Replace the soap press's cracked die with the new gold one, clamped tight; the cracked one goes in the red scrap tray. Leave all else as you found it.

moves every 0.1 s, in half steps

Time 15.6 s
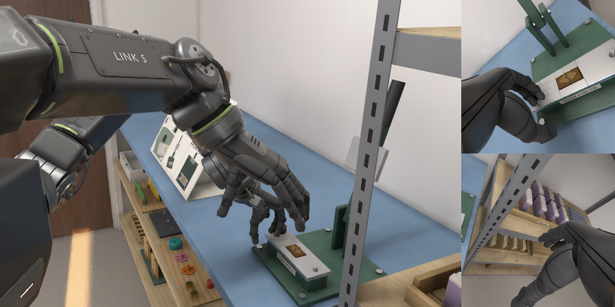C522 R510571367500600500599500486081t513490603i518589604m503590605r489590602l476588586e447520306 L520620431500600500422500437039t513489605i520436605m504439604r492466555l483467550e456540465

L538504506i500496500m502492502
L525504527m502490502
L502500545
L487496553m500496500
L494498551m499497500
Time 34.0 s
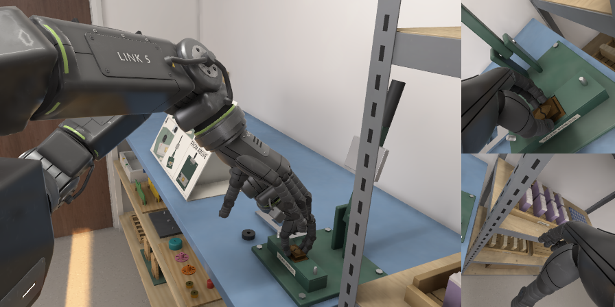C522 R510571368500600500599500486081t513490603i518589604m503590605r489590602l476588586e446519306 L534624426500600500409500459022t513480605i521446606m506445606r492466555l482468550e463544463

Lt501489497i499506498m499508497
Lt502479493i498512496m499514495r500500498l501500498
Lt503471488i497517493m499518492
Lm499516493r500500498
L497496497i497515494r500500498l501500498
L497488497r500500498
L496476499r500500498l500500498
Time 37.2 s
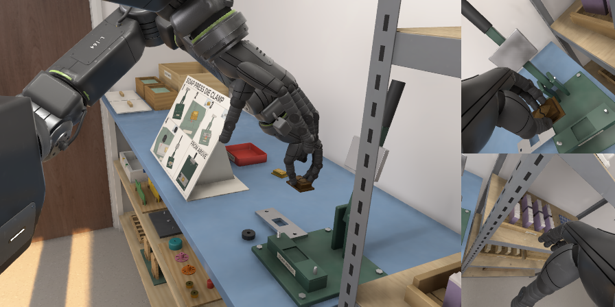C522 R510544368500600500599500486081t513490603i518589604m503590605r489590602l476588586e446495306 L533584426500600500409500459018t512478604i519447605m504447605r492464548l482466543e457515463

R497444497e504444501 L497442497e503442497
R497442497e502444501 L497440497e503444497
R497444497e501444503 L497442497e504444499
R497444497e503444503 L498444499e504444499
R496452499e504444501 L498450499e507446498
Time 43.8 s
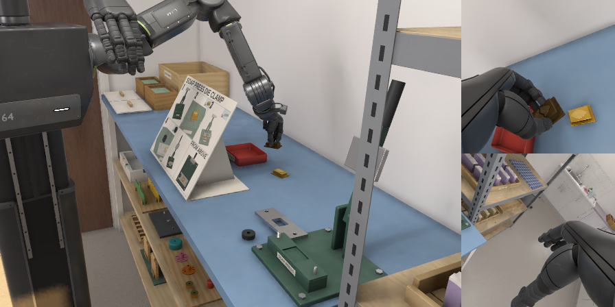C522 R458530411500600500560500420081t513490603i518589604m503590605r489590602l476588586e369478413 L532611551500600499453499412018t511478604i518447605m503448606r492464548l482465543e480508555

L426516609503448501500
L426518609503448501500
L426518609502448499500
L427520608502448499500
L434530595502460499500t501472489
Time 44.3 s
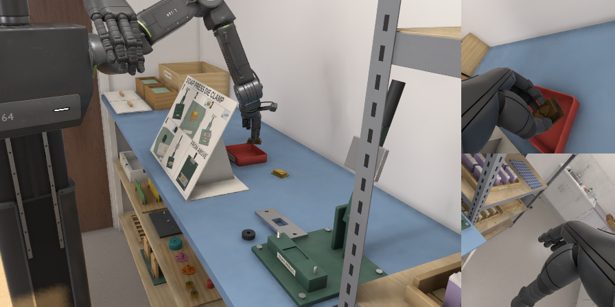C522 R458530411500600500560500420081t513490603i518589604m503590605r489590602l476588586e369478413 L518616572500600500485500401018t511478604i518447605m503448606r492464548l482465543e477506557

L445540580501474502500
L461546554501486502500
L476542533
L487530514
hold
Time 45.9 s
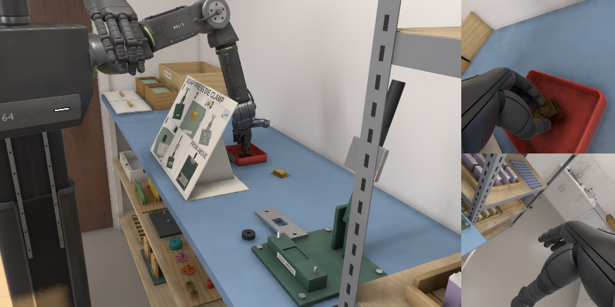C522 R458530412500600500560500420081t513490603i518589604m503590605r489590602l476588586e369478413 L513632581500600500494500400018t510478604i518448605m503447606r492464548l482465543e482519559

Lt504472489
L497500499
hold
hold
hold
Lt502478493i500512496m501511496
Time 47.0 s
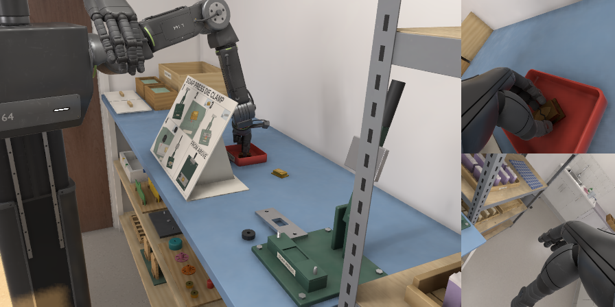C522 R458530411500600500560500420081t513490603i518589604m503590605r489590602l476588586e369478413 L513632581500600500494500400023t510481605i518446605m503445606r492464548l482465543e482519559

L501436493500510500500t501504499i500494500m500493499r500501501l500501501
L509424482500524500500t501509500i501489500m501488500r500501504l500500502
L528436458500536500500t502511500i501486500m501486500r500501503l500501503
L547456435500542500500i501490500m501490500l501502503
L560476419500546500500t501504500m501495499r500502503l501502504
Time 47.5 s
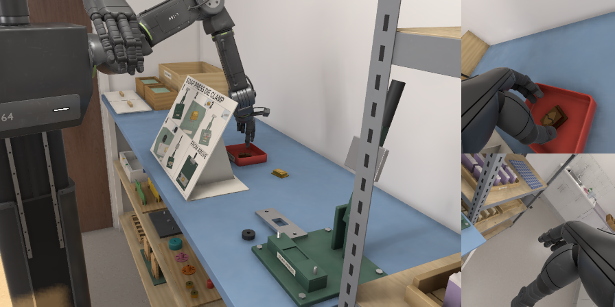C522 R458530411500600500560500420081t513490603i518589604m503590605r489590602l476588586e369478413 L516620576500600500478501402047t512491604i519431605m504431606r492465551l482466546e478509558

L563488418500548500500i501498500e511504490
L559494422500550500500m501500500l500500503e513508491
L554496427499550498500r500500502
L551496429499550498500
L548496432499550498500
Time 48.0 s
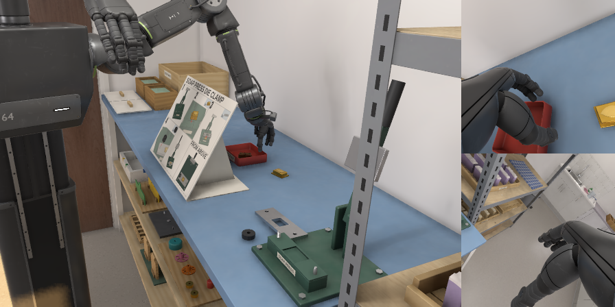C522 R458530411500600500560500420081t513490603i518589604m503590605r489590602l476588586e369478413 L528619561500600501448501415050t512492604i520430605m505429605r492467554l482467550e480510556

L547496435499548498500r500499501
L545500438499548498500
L541514445500540500500
L534528453500530500500
L524536467500518500500
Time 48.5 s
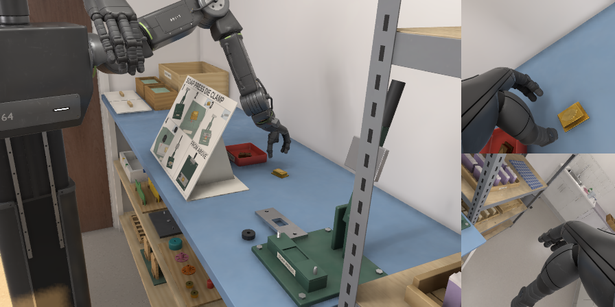C522 R458530411500600500560500420081t513490603i518589604m503590605r489590602l476588586e369478413 L537620549500600501425501434050t512492604i520430605m505430605r492466555l482467550e483514556

L512538480
L504528491
hold
hold
hold
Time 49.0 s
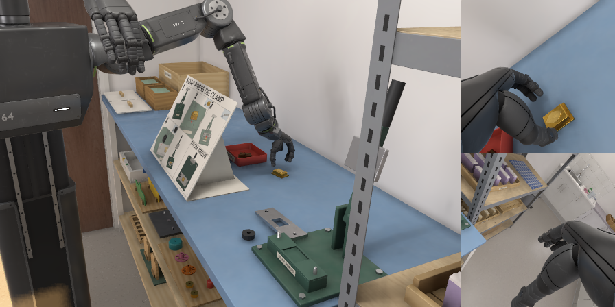C522 R458530411500600500560500420081t513490603i518589604m503590605r489590602l476588586e369478413 L539626547500600501423501437050t512492604i520430605m505430605r492466555l482467550e485520556

hold
hold
L496514500497500499500t500494500i500505500m500505500
L496530500
L496538500i500505500m500505500
L496536500t500495500i500505500m500505500
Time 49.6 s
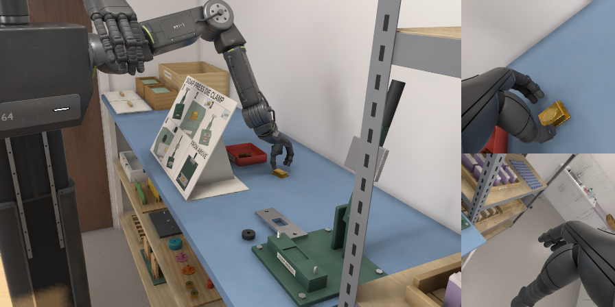C522 R458530411500600500560500420081t513490603i518589604m503590605r489590602l476588586e369478413 L539629546500600500423500437040t512487604i520434605m505434605r492466555l482467550e485523556

L496528500i500505500m500505500
L496518500t500496500i500505500m500505500
L496510500500500500500t500497500i500505500m500505500
Lt500496500i500505500m500505500
L498502501i500505500m500505500
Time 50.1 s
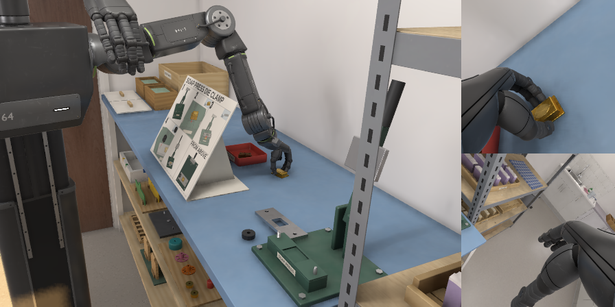C522 R458530411500600500560500420081t513490603i518589604m503590605r489590602l476588586e369478413 L539633546500600499423500436028t512482604i520442605m505442605r492466555l482467550e486527556

Lt500496500i500505500m500506500
Lt500496500i500506500m500506500
Lt500496500i500506500m500501500
Lt501490498i499505499m500505498r500500499
Lt502479493i498509496m499509495r500500498l500500498
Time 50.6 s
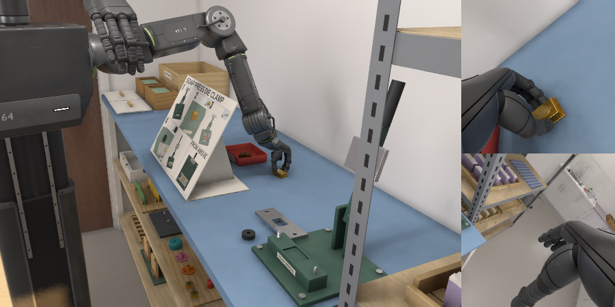C522 R458530411500600500560500420081t513490603i518589604m503590605r489590602l476588586e369478413 L539634547500600499423500436021t512480605i520447606m505446606r492466555l482467550e486527556

Lt503471488i498514494m499514493r500500497l501500498
Lt503472489
L496494502t503472489i498515495m500515494r500500498l501500498
L496476500r500500498
L497454499500502500500r500500498l500500498
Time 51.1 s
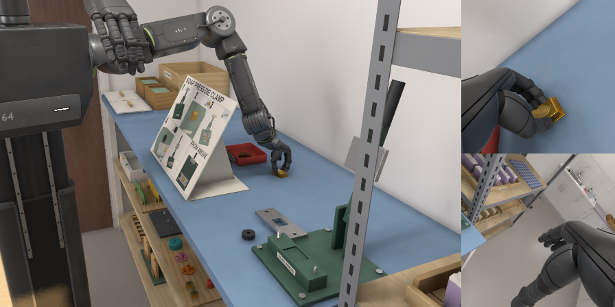C522 R458530411500600500560500420081t513490603i518589604m503590605r489590602l476588586e369478413 L539633547500600499423500436018t513478604i520447605m506447605r492466552l483467547e486526556

L501426493500508500500
L503402485500514500500t503471488i497515494r500500498l500500498
L511388465500518500500
L520382447500522500500e476418481
L526390437500522500500t504471488r499499498l500499499
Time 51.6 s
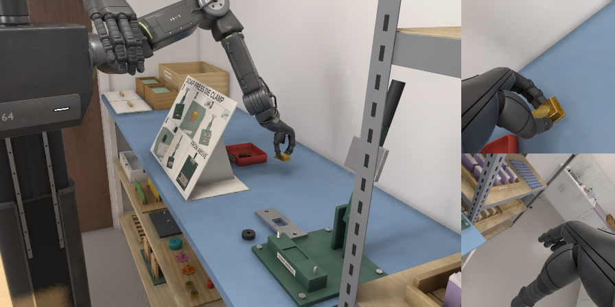C522 R458530412500600500560500420081t513490603i518589604m503590605r489590602l476588586e369478413 L540616542500600500418500443018t512478604i519447605m507447606r492466549l482467545e482512555

L525404440500520500500
L521424449500516500500
L515442463500512500500
L509464478m498515492r500499499l500499499
hold
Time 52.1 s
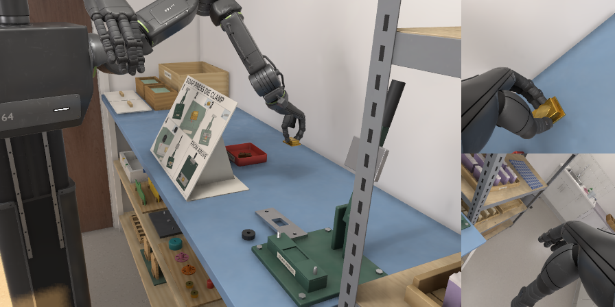C522 R458530411500600500560500420081t513490603i518589604m503590605r489590602l476588586e369478413 L545602533500600500412500452018t512478604i519447605m507447606r491465548l482466544e479504552

hold
L497496499
hold
hold
B501499500
B505496503
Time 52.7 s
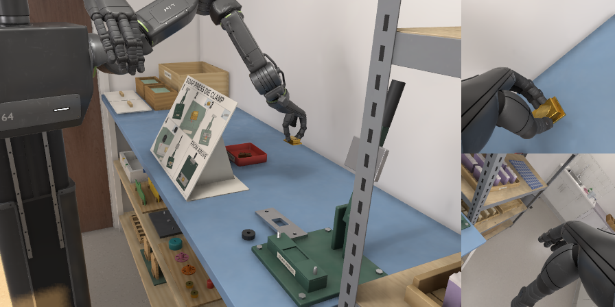C522 R458530411500600500560500420081t513490603i518589604m503590605r489590602l476588586e369478413 L545601532500600500412500453018t513478604i519447605m507447605r492465547l482465543e479504552

B511491507
B518485512
B524479516
B530474519
B535470522
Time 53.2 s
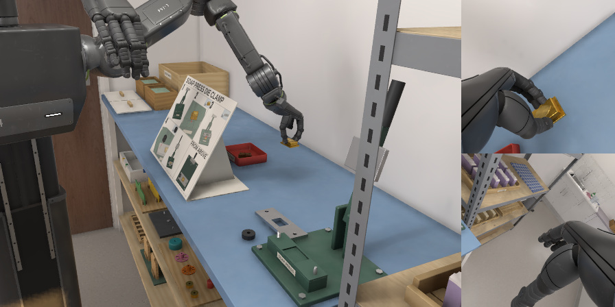C522 R461530400500600500564500423081t513490603i518589604m503590605r489590602l476588586e372478399 L542601526500600500415500448018t513478604i519447605m507447605r492465547l482465543e476504543

B540467525
B544464528
B548461530
B551458532
B554456534
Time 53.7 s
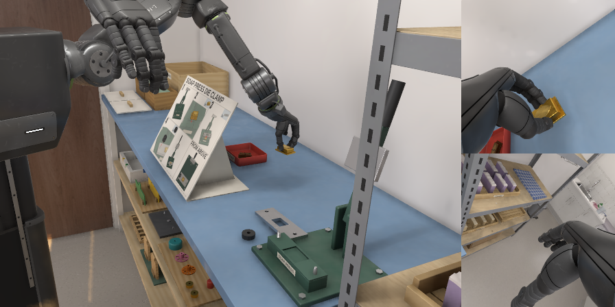C522 R471530379500600500572500431081t513490603i518589604m503590605r489590602l476588586e381478369 L537601512500600500421500439018t513478604i519447605m507447605r492465547l482465543e470504523

B556455535
Lt505471488i499514495m497515493r500499500 B556454535
B556454535
B556455535
B555456535
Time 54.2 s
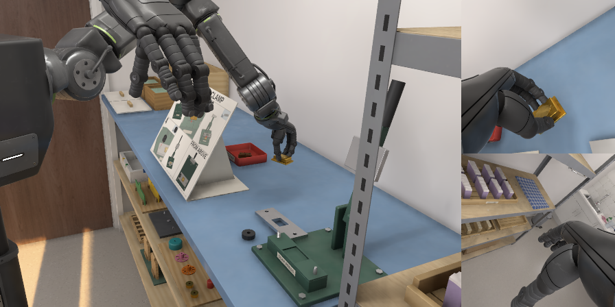C522 R485530354500600500581500441081t513490603i518589604m503590605r489590602l476588586e398478333 L533601494500600500429500429018t514478604i521447606m505448605r492464547l482465543e465504497

Lt503471488m500513494 B552457534
B550459531
B546462529
B542465527
B537469524
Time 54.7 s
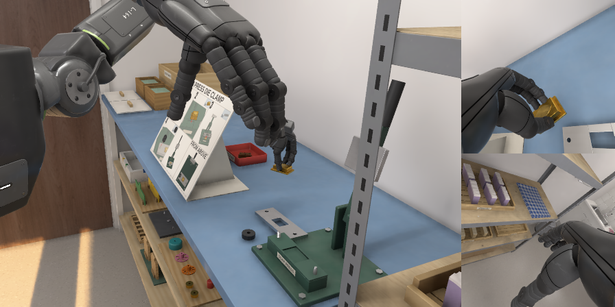C522 R499530334500600500587500450081t513490603i518589604m503590605r489590602l476588586e415478304 L532601480500600500438500422018t514478604i522447606m506448605r492464547l482465543e463504474

B532473520
B527477517
B521482513
B515488509
B508493506
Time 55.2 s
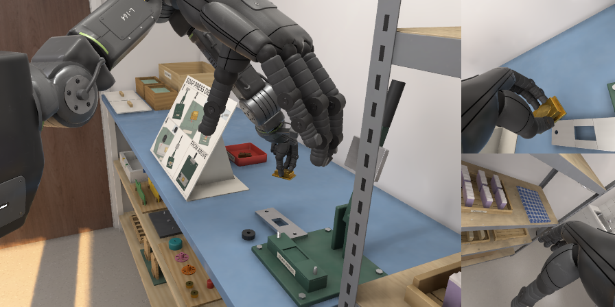C522 R507530326500600500589500455081t513490603i518589604m503590605r489590602l476588586e425478289 L532601473500600500442500419018t514478604i522447606m506448605r492464547l482465543e464504462

Lt502471488
hold
hold
hold
hold
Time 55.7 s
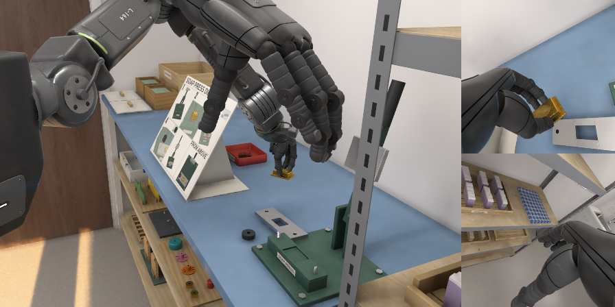C522 R506530327500600500589500455081t513490603i518589604m503590605r489590602l476588586e426478288 L531601473500600500442500419018t514478604i522447606m506447605r492464547l482465543e464504462

hold
hold
hold
L498500482500506500500
L499506460500512500500
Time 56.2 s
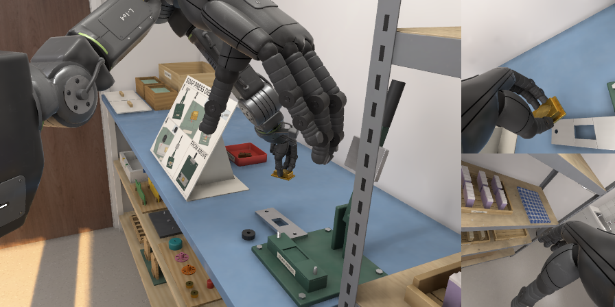C522 R506530326500600500589500455081t513490603i518589604m503590605r489590602l476588586e426478288 L531601472500600500441500419018t514478604i522447606m506447605r492464547l482465543e464504462

L501512430500522500500
L502516408500528500500
L502520390500536500500
L503522378500540500500
L501526372500544500500
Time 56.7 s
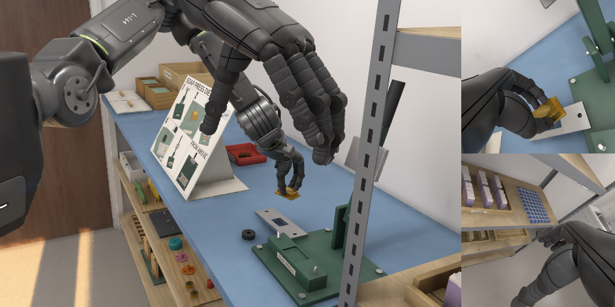C522 R507530326500600500589500455081t513490603i518589604m503590605r489590602l476588586e426478288 L532605453500600501425500433018t514478604i522447606m506447605r492464547l482465543e466508463

L503526370498546498500
L503530372498546498500e530562509
L503536378498544498500
L502548400498534500500
L500560426
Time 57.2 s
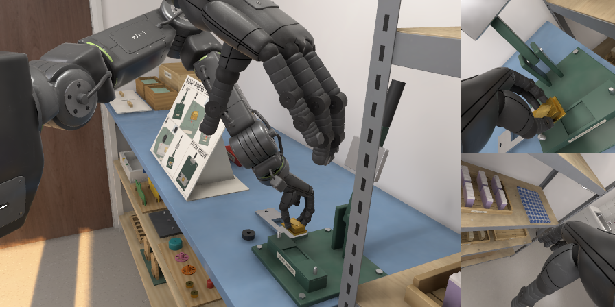C522 R507530326500600500589500455081t513490603i518589604m503590605r489590602l476588586e426478288 L533613430500600500410500457018t514478604i522447606m506447605r492464547l482465543e471521465

L499558456
L497550476
L496532490
hold
hold
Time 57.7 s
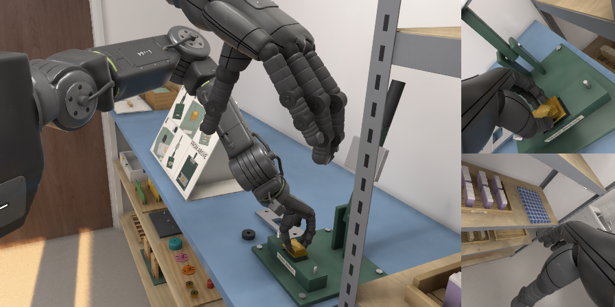C522 R507530326500600500589500455081t513490603i518589604m503590605r489590602l476588586e426478288 L533621426500600500409500459018t514478604i522447606m506447605r492464547l482465543e473535467

hold
hold
L502504500492502504500
L504510500486504510500
L504512500486504510500
L502510500490502508500
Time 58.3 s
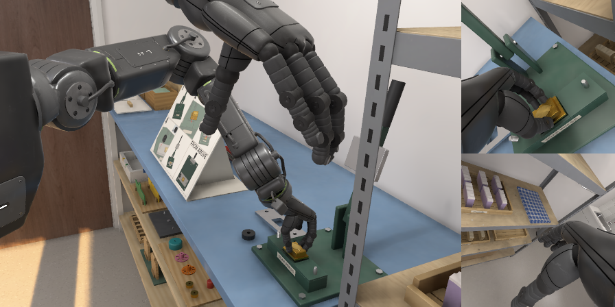C522 R507530326500600500589500455081t513490603i518589604m503590605r489590602l476588586e426478288 L534623426496600495408494460018t513478604i522447606m506447605r492464547l482465543e473534467

L500506502
L500502504
L500498506498500500500
L500500506500500498500
L498502504508500494500
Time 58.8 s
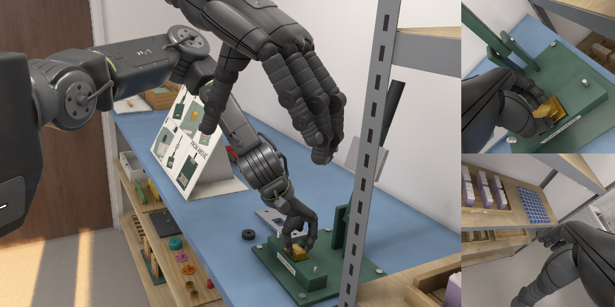C522 R506530326500600500589500455081t513490603i518589604m503590605r489590602l476588586e426478288 L534623427494600492408492461018t514478604i522447606m506447605r492464547l482465543e473534467

L496502498516500490500
L494504494520500490500
L496506492518500490500
L496506494
hold
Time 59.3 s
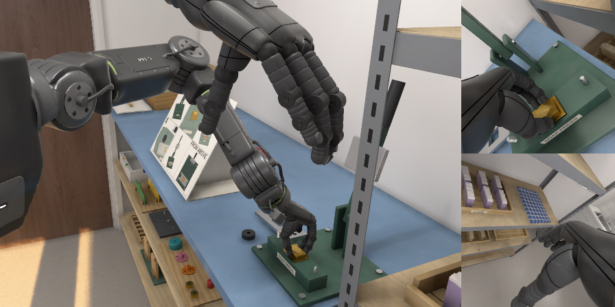C522 R506530326500600500589500455081t513490603i518589604m503590605r489590602l476588586e426478288 L534624426500600502408501460018t514478604i522448605m506448605r492464547l482465543e473540467

hold
hold
hold
L498498500
hold
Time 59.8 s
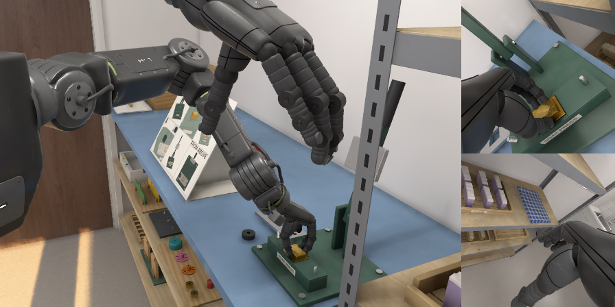C522 R506530326500600500589500455081t513490603i518589604m503590605r489590602l476588586e426478288 L534624426501600503408502460018t514478604i522448605m506448605r492464547l482465543e473541467

hold
hold
hold
Li496515494
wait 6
L498500498t502476492i498512496m499511496
L498504498t501490498i499505499m499504499
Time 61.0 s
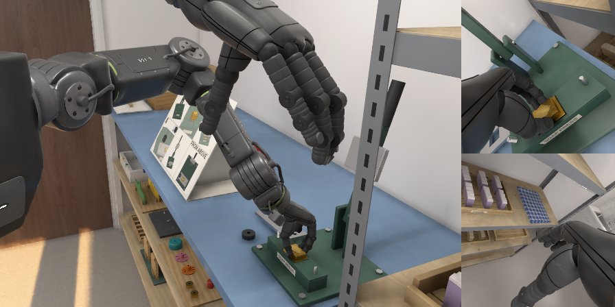C522 R506530326500600500589500455081t513490603i518589604m503590605r489590602l476588586e426478288 L534624426501600503408502460018t513478604i520447605m506447606r492464547l482465543e473540467

Lt500501500i500499500m500499500
L498502498t500501500i500499500
L496484500498500500500t500502500i500498500m500498500
L496464504494500500500t500502500i500498500m500498500
L494446522492500500500t500504500i500494500m500494500r500500501l500500501
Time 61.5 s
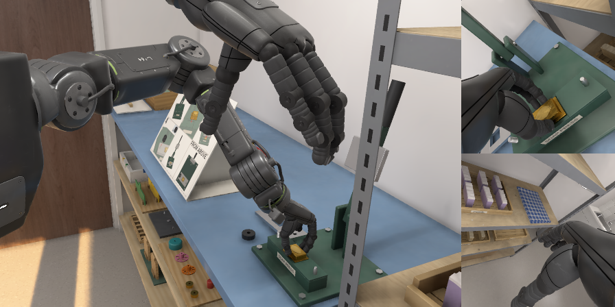C522 R507530326500600500589500455081t513490603i518589604m503590605r489590602l476588586e426478288 L534623426501600502408501460024t513481604i520445606m506445606r492464547l482465543e473538467

L493440548492500498500t500508500i500490500m500489500l501502502
L488452582492500498500t500512500i500485500m500485500r500502505l501502503
L486470614494498498500t500515500i500483499m500484499r500501503l500501502
L483484636494498498500t500517500i500483499m500483499r500502504l500501503
L483492644494498498500i500487500m499487500r500502503l500500504
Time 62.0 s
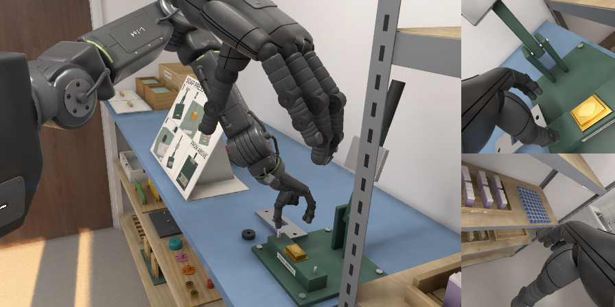C522 R506530326500600500589500455081t513490603i518589604m503590605r489590602l476588586e426478288 L533615442502600497408500460061t513498605i520424605m506424605r492466551l482467546e469516465

L483502644494498496500m499492500r500501503
L483514638494498496500
L484536610
L486556580r500499501
L491562544
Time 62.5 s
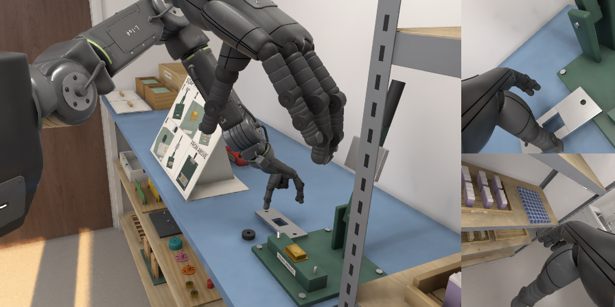C522 R506530326500600500589500455081t513490603i518589604m503590605r489590602l476588586e426478288 L531619466504600492409500460076t513505604i520416606m505416605r492467554l482467550e463516468

L494554520
L496534506
hold
hold
hold
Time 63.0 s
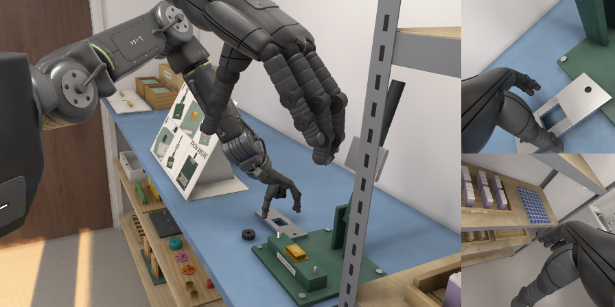C522 R507530326500600500589500455081t513490603i518589604m503590605r489590602l476588586e426478288 L530627469504600493409500459076t513505604i520416606m505416605r492466555l482467550e464522470

L498500500
hold
hold
L498514498t500497500i500502500m500502500
L498528498498500500500t500495500i500504500m500505500
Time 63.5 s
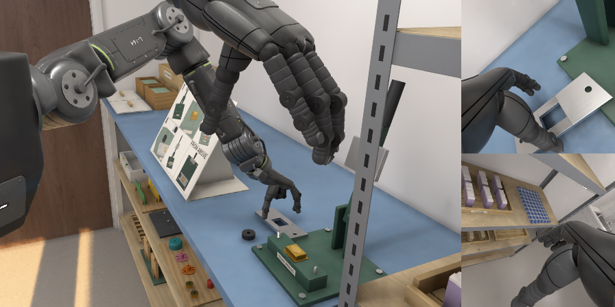C522 R507530326500600500589500455081t513490603i518589604m503590605r489590602l476588586e426478288 L531627469504600493409501459075t513504605i520417606m505417605r492466555l482467550e464523470

L498536498
L498534498t500496500i500503500m500505500
L498526498t500495500i500503500m500505500
L498518498t500495500i500503500m500505500
L496512498t500496500i500503500m500505500
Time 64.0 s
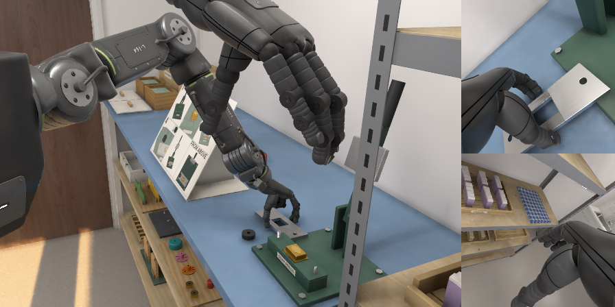C522 R507530326500600500589500455081t513490603i518589604m503590605r489590602l476588586e426478288 L531634469504600492409500459060t513497605i520423606m505425605r492466555l482467550e465528470

Lt500496500i500503500m500505500
Lt500496500i500503500m500505500
L498500500t500496500i500503500m500505500
Lt500501500i500503500m500502500
Li500503500m501500500
Li500503500
Li500504500
hold
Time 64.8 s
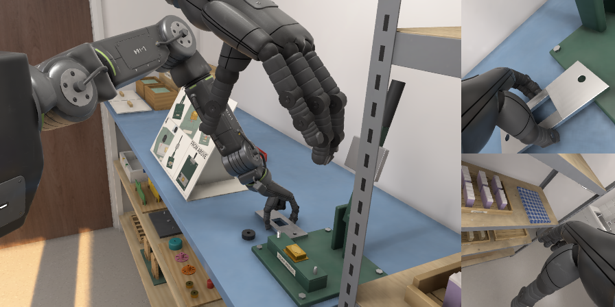C522 R507530326500600500589500455081t513490603i518589604m503590605r489590602l476588586e426478288 L531635469504600492409500459051t513494605i520430606m506430605r492466555l482467550e465529471

Li500499500
Lt500487499i499505499m499506499r500500499
Lt501474497i499511499m499512498r500500498l500500498
Lt502466493i499517498m499517496
Li499516498r500500498l501500498
L498496500t503466492i499518497m500518496r500500498l501499498
L498486500504500502500r500500498
L498472498510500504500r500500498l500500498
L498448496512500506500
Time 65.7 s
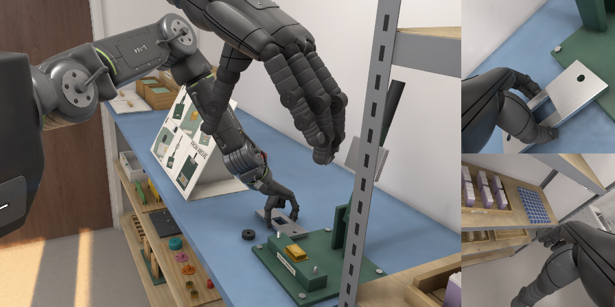C522 R507530326500600500589500455081t513490603i518589604m503590605r489590602l476588586e426478288 L531633469502600495409500459048t513492605i520432606m506431606r492466551l482466546e465528470

L498426492512500506500m499518495r500500498l500500498
L498402480510500504500e499416476
L499396460r500500498l500499498e501412470
L502418426
L506450392
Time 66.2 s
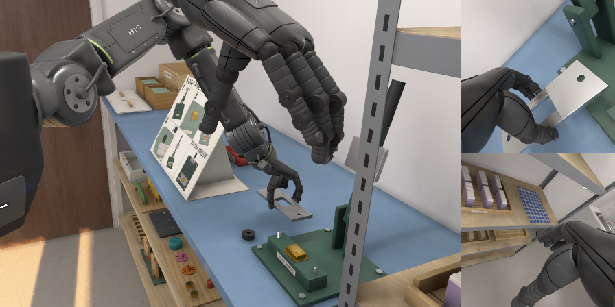C522 R506530326500600500589500455081t513490603i518589604m503590605r489590602l476588586e426478288 L531617462501600500409501459048t513492605i520432606m505431606r492466548l482465543e465514466

L507476370r499499499l500499499
L507490360
L507494360
L505496364
L504502382t502466492r500499499
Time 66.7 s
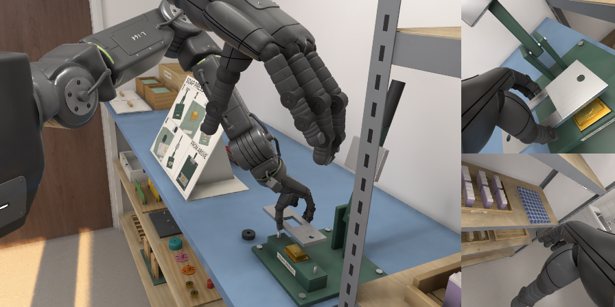C522 R507530326500600500589500455081t513490603i518589604m503590605r489590602l476588586e426478288 L533616438500600500409500459048t513492605i520432606m505432606r491465548l482465543e470521466

L502512406
L501520440
L499522466
L498516486
hold
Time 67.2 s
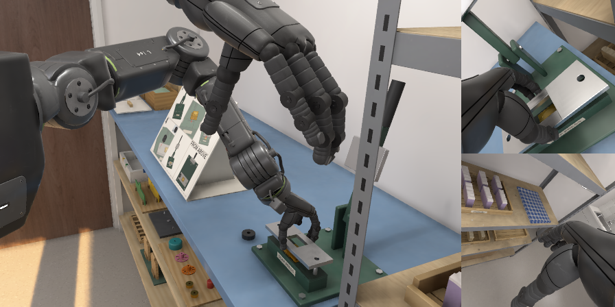C522 R507530326500600500589500455081t513490603i518589604m503590605r489590602l476588586e426478288 L534620426500600500409500459048t513492605i520432606m505432606r491465547l482464543e472535467

hold
hold
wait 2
L498496498500500502500
L496498498502500504500
L496500498504500504500t501466492r500499500
